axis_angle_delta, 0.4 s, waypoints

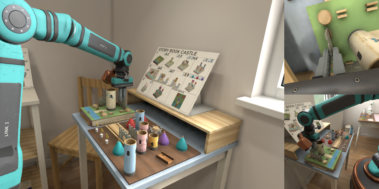R 523 437 84, 0 0 -100, -96 -29 0, 7. Camera 335 -547 415, 28 91 -29, 96 -28 4

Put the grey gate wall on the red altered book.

position: 0.0 -0.1 0.7; rotation: 0.74 -0.67 0.00 0.4; gripper: 1.4
